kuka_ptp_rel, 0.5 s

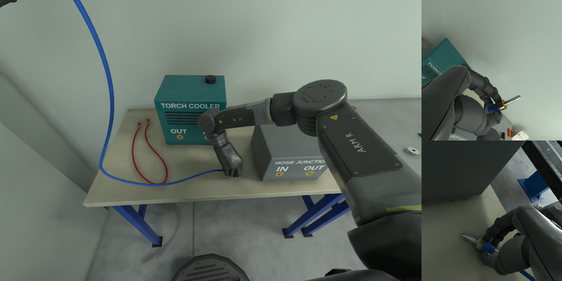R joints 93 15 -120 75 -66 96 24, 419 -148 15, 2 -3 -100, -86 -51 0, 12, tips 15 32 125, 24 59 126, 6 58 125, -10 40 66, -21 39 60. L joints 92 57 -26 126 -88 67 -38, 335 117 594, 13 -99 9, -93 -9 36, 10, tips 14 -33 124, 24 -57 125, 6 -59 125, -10 -43 56, -22 -41 51. Torso joints 330. Base. Head -9 46. Camera 79 -11 562, 68 -11 -73, -15 -99 0

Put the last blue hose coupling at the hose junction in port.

R: PTP_REL {A1 1.53, A2 0.59, A3 0.63, A4 1.33, A5 0.75, A6 1.09, A7 0.60}
R: GRIP(0.0)
R: SET_thumb({thumb_x 1.9, thumb_y 16.6, thumb_z -7.1})
R: SET_index({index_x -1.2, index_y -8.1, index_z -2.9})
R: SET_middle({middle_x -0.9, middle_y -7.6, middle_z -4.2})
R: SET_ring({ring_x 0.1, ring_y -0.1, ring_z -4.8})
R: SET_little({little_x 1.0, little_y 0.4, little_z -4.5})
L: PTP_REL {A1 0.01, A2 0.05, A3 0.05, A4 0.05, A5 0.04, A6 0.00, A7 0.03}
L: GRIP(0.0)
L: SET_thumb({thumb_x 0.9, thumb_y -0.5, thumb_z 0.0})
